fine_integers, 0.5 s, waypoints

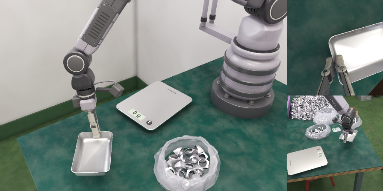R 517 -72 823, 1 27 -96, 52 82 24, 2. Camera 695 412 1329, -45 -65 -61, -83 56 0
51736,-7184,82334,-8210,-29386,-4115,217

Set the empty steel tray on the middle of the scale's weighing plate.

34668,-15841,83204,242,-29836,-3688,0
